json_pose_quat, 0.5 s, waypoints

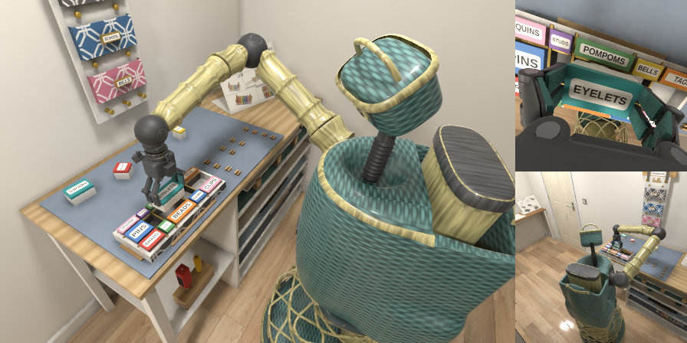R 632 22 111, 0 0 -100, -25 -97 0, 98. Base. Camera 194 574 768, 18 -73 -66, -96 -27 3
{"arm": {"position": [0.632, 0.022, 0.111], "rotation": [0.001, 0.992, -0.126, 0.001], "gripper": 0.098}, "base": [0.000, 0.000, 0.000]}

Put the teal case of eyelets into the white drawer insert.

{"arm": {"position": [0.629, 0.032, 0.107], "rotation": [-0.003, 0.992, -0.128, 0.001], "gripper": 0.092}}
